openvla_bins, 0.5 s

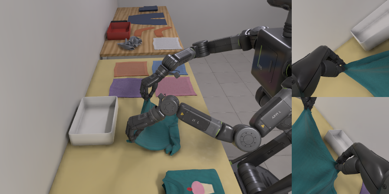R 7 5 1285, -20 89 42, -87 5 -50, 0, tips 15 38 126, 21 52 126, 6 53 127, -13 47 121, -28 49 109. L -53 168 1027, -23 84 50, 97 18 14, 0, tips 15 -41 125, 23 -54 127, 3 -48 125, -13 -47 122, -27 -49 109. Base. Camera 823, -3 -85 -53

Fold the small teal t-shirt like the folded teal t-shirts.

111 82 119 115 120 153 0 128 128 128 128 128 128 128 128 128 128 128 128 128 128 128 115 81 117 126 97 140 0 128 128 128 128 128 128 128 128 128 128 128 128 128 128 128 128 128 128
